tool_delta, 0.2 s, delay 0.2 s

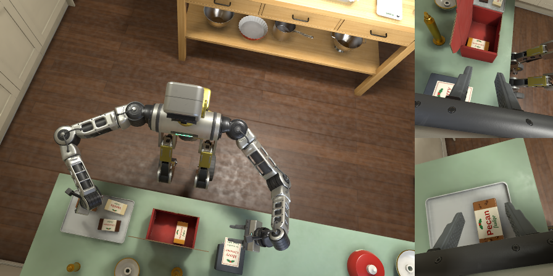R -482 1357 198, -52 85 10, 17 -1 98, 70. L 192 1186 55, -69 71 12, 18 0 98, 40. Base. Camera 1428, 7 93 36, 100 -8 0

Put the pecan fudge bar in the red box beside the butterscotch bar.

R487499543500500500497 L500500500 B500500500
